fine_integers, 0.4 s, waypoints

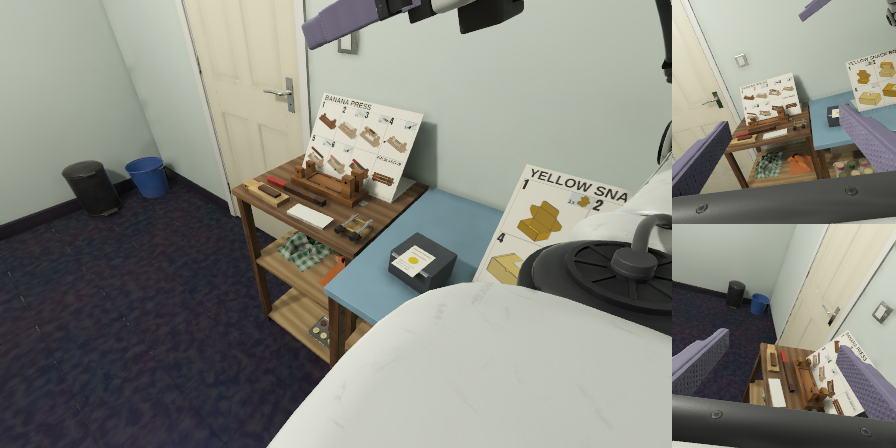R 327 -416 553, 90 -33 -29, -27 -94 20, 128. L 434 87 407, 5 -100 -7, -99 -4 -15, 128. Base. Head -55 38. Camera 121 -71 571, 46 -65 -61, -82 -58 0
32655,-41587,55312,22851,-1527,16283,12800,43397,8727,40734,12272,-13492,13190,12800,0,0,0,-9553,6552

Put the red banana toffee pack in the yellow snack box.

32655,-41587,55312,22840,-1522,16307,12800,43397,8727,40734,12277,-13498,13205,12800,-10928,-753,1435,-9553,6549
